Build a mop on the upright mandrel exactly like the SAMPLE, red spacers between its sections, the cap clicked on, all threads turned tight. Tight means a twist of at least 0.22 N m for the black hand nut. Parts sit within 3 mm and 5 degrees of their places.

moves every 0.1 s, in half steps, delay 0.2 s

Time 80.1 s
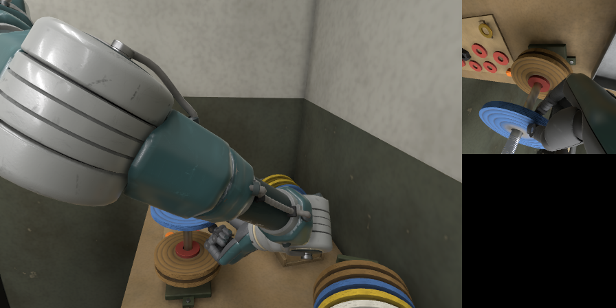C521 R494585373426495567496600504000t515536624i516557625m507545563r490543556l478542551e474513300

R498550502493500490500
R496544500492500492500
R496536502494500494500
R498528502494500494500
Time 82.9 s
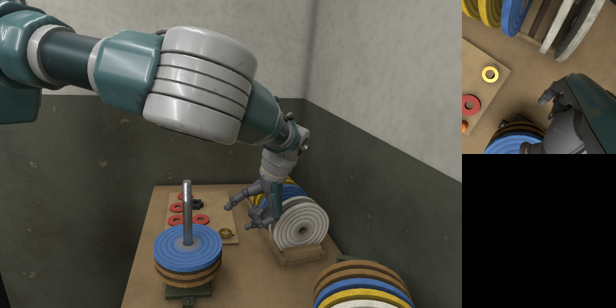C521 R510596400427568499567572519039t515509624i515584626m507544574r490540566l479540559e492512325

R451522587526414463500e512512543
R441524583528414467500e510516543
R434526581532414470500e504522530
R430530578535414474500e502528528
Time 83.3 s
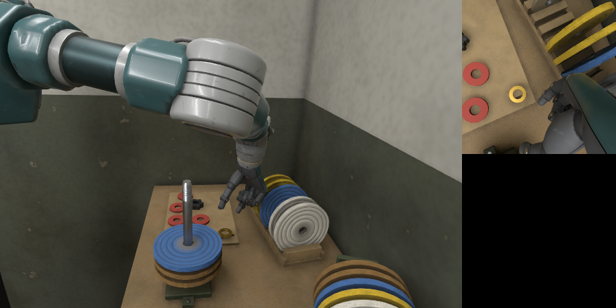C521 R504601418457587475556547568039t515509624i515584626m507544574r490540566l478539560e496514337

R426534576541416478500
R428540574543418484500
R434550565538426492500
R447556553532440496500
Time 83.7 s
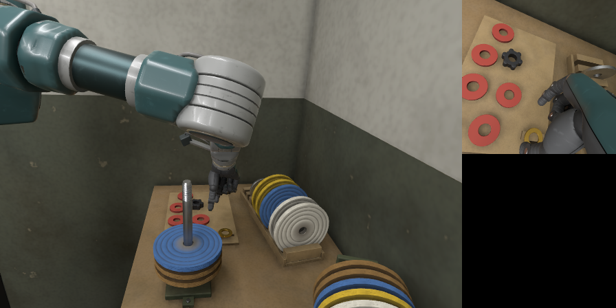C521 R491608434488598482511519597039t515509624i515584626m507544574r490540566l478539560e497519344

R466552532522464499500
R483538515512482501500
R494518504504494500500
R496506502
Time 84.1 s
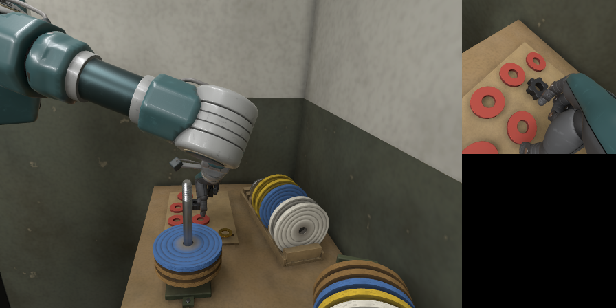C521 R483618444495600498475501597039t515509624i515584626m507544574r490540566l478539560e495529350

hold
hold
R498512498
R498522496
R498528496e496512506
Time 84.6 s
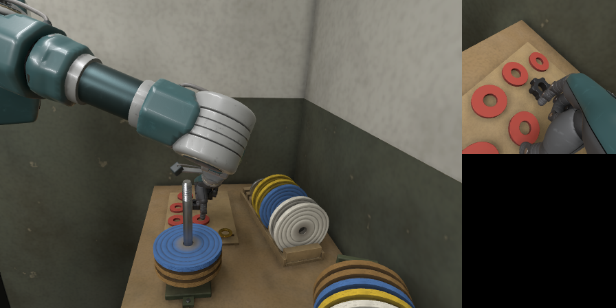C521 R482620444495600499474500597039t515509624i515584626m507544574r490540566l478539560e494531351

R498524498
R498522500
R496516500
R496510500
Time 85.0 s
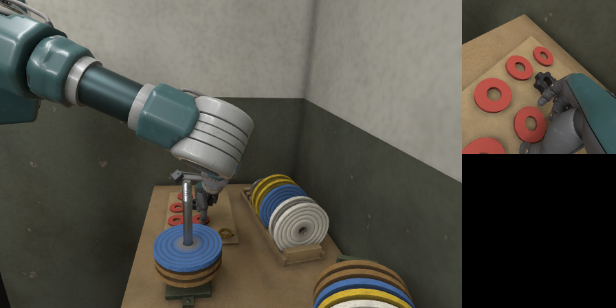C521 R483625443495600499474500597039t515509624i515584626m507544574r490540566l478539560e494533352

R498506500
R498504502
hold
hold
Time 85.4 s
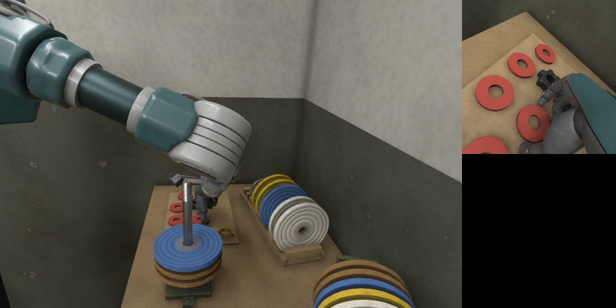C521 R483627443495600499474500597039t515509624i515584626m507544574r490540566l478539560e493535352

Rt499501500
hold
Rt499505500i499496500
R498502500
hold
Ri500496500
R498502498t500504500i500495500
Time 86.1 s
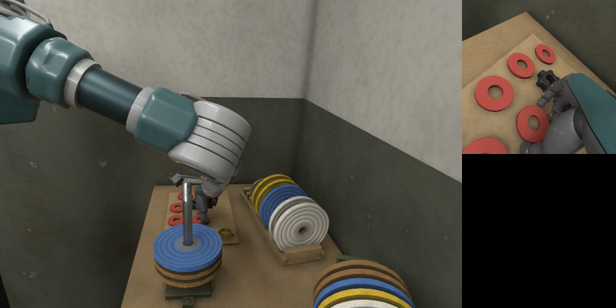C521 R483627444495600499474500597037t515511624i515582626m507544574r490540566l478539560e493535352

Rt500504500
Rt500504500
Rt500504500i500495500
Rt500504500i500494500
Rt500504500
Rt500501500i501498500
Rt500505499i501493499m500500499r500500499l501501498
Rt500507499i501492499m500500497r500500497
Rt500508499i501491499l501500497
Rm500500497r500500497l501500497
Rm500500497r500500497
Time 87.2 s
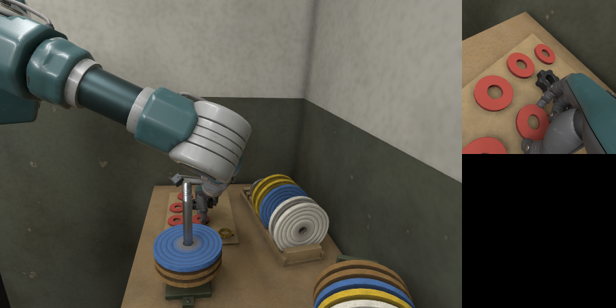C521 R483627444495600499474499597031t515515624i515579626m507544573r490540565l479539558e493535352

Rm500500497r500500497l500500498
R496498498m500500497r500500497l500500498
R496492498
R496482500m500500497r500501498l500501498
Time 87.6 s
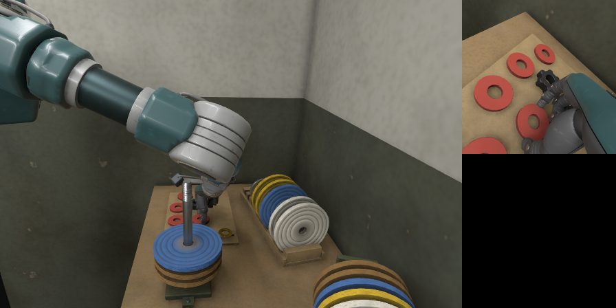C521 R483627444495600499474499597031t515515624i515579626m507544569r490540561l479539555e493535352

R498470502
R496458500
R498450496500496500500m500501499r500501499l500501499
R497438482502488502500
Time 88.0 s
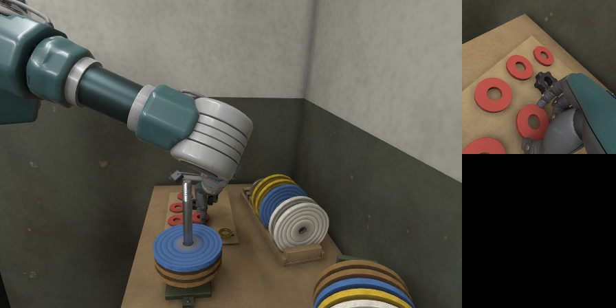C521 R483625443495600499474500597031t515515624i515578626m507544566r490540559l478540553e494533351

R498420462504476506500
R499408440505466510500e497466436
R498404426505456512500
R496406420507454510500
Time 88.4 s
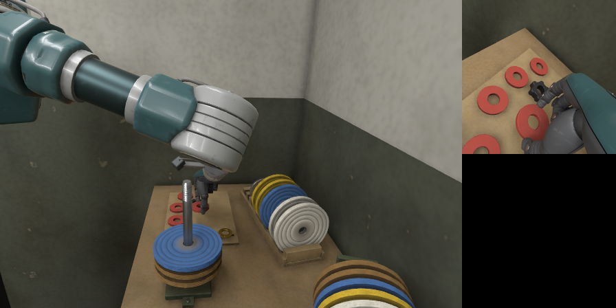C521 R483612440493600499467498594031t515515624i515578626m507545564r490541558l478541552e495528345

R492406419508456508500
R490406421506464502500
R490402425504470498500
R488400429500476494500e479448439
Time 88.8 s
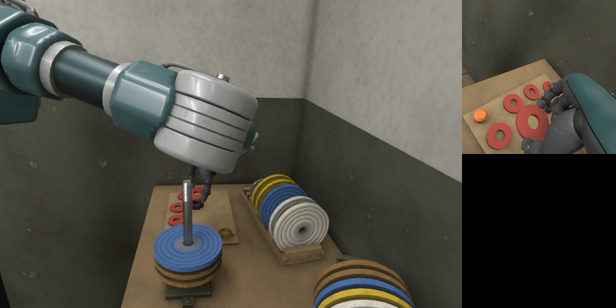C521 R482593424487599502441491580031t515515624i515578626m507545564r490541558l478541552e492521330

R490398431498480492500
R490398431496482492500
R492400427494480492500t501507500r500501500
R492410429492482492500
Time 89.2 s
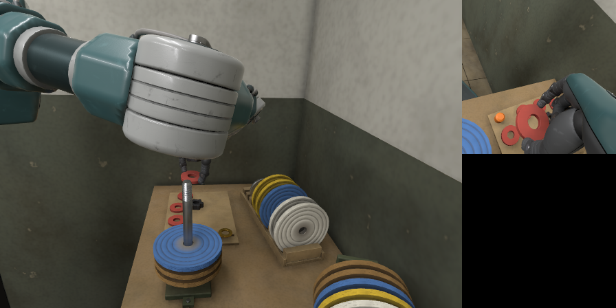C521 R481573410490600502428492569031t515515624i515578626m507545564r490541558l478541552e488512317

R494426434492484494500
R493448444494490496500
R494472458496494498500
R495488476
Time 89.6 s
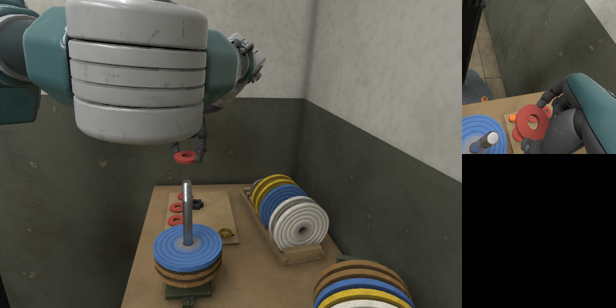C521 R480555396496600498420498559031t515515625i515578626m507545564r490542558l478541552e482505307

R497496490
hold
hold
R503512488
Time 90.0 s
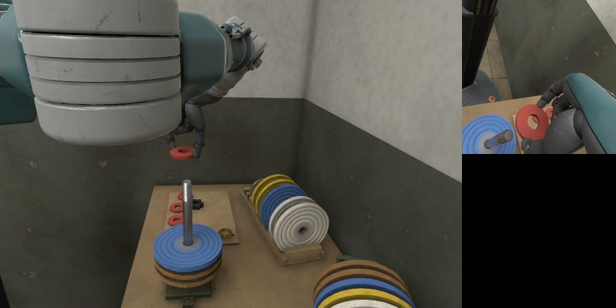C521 R479551389497600496418500557031t515515625i515578626m507545564r490542558l478541552e478504303

R507526474
R508540468
R505544476
R500540492
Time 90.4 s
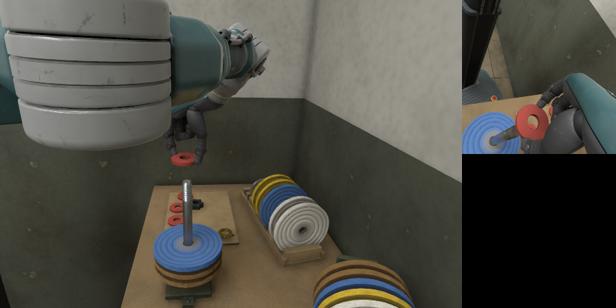C521 R480554387497600496418500557031t515515625i515578626m507545564r490542558l478541552e477505302

R498528504
R496520508
R496518506
R496520502498500500500
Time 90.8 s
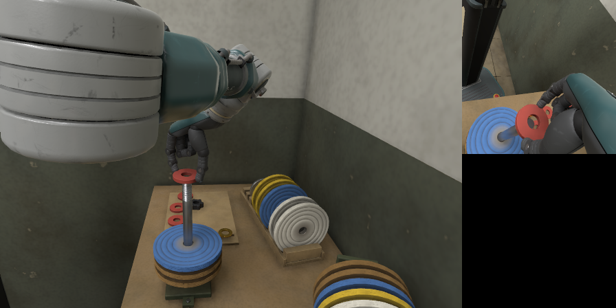C521 R481562384497600496418500557031t515515625i515578626m507545564r490542558l478541552e475506300

R498524502496500502500e509498511
R500532504487500509500
R504542506479500515500
R504564508467500522500
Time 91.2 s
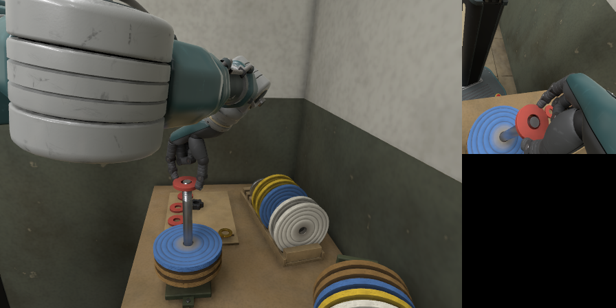C521 R481567384496600494418500557031t515515625i515578626m507545564r490542558l478541552e476507302

R503582510458500528500
R502588508465500524500
R502582506475500515500
R498570502490500505500
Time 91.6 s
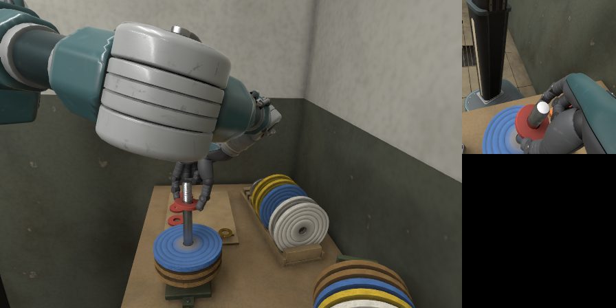C521 R482578385482595474418500557031t516515625i515578626m507545564r490542558l478541552e485511313

R498560502e509520525
R498548500
R498538502
R498528502
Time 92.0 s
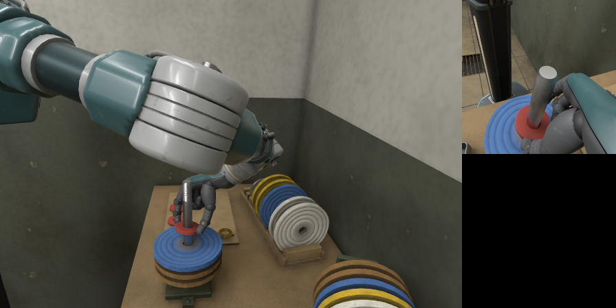C521 R482594385475590464418500557031t516515625i515578626m507545564r490542558l478541552e489518322

R498520502
hold
R498502500
hold
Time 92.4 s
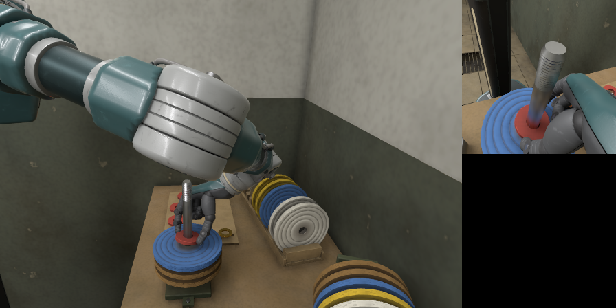C521 R482600385475590464418500557031t516515625i515578626m507545564r490542558l478541552e490520324

hold
Rt499506499i500494499
R498496502t500502500i500498500
Rt500499500i500501500
R498494502t500498500i500501500
R500488504t500497500i500502500
R503480510t499497500i500503500m500499505r500500503l501498502
